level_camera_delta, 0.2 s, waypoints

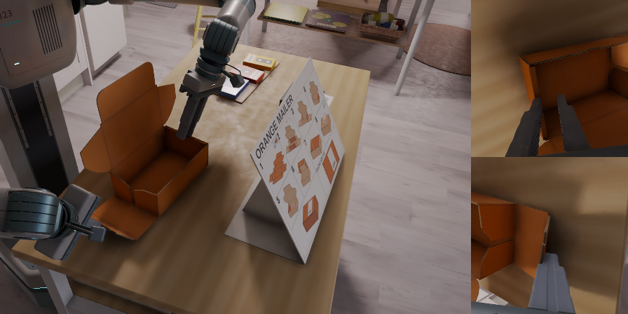R -250 725 560, 14 83 55, -41 55 -73, 0. L -91 670 836, -32 93 -20, -46 -33 -82, 24. Base. Camera 768, 4 67 74, 100 -6 0

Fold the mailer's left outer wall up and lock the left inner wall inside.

R525442541497497508540 L499511498500500501501 B500500500
